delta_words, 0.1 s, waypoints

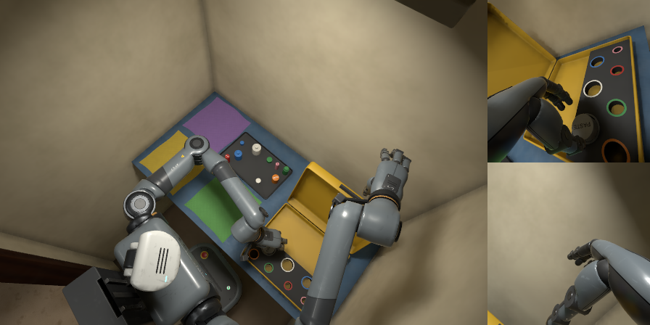R 352 696 294, 24 88 41, 46 -47 75, 96, tips 17 -13 122, 29 106 123, 6 107 125, -18 107 121. L 102 1169 183, 0 100 0, -100 0 4, 61, tips 17 -8 124, 27 -85 125, 6 -86 125, -13 -40 67. Camera 1261, 0 91 42, 100 0 0

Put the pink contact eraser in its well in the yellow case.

R away 1t500500500i500500500m500500500r500500500 L away 15 tipaway 0 close 21t500489500i499511500m500513500r500500500
